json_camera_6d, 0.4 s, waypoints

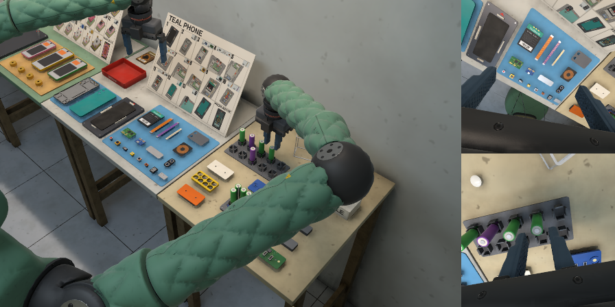R 131 -33 1430, 0 70 71, 74 48 -48, 30. L -262 -309 1415, 0 70 71, 93 26 -26, 110. Camera 1882, 0 -70 -71
{"right": {"position": [0.131, -0.033, 1.430], "rotation": [0.676, -0.524, 0.517, 0.737, 0.480, -0.477], "gripper": 0.030}, "left": {"position": [-0.262, -0.309, 1.415], "rotation": [0.369, -0.659, 0.656, 0.929, 0.263, -0.259], "gripper": 0.110}}

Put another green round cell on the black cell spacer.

{"right": {"position": [0.130, -0.023, 1.442], "rotation": [0.677, -0.524, 0.517, 0.736, 0.480, -0.477], "gripper": 0.030}, "left": {"position": [-0.262, -0.309, 1.416], "rotation": [0.369, -0.657, 0.657, 0.929, 0.263, -0.259], "gripper": 0.110}}
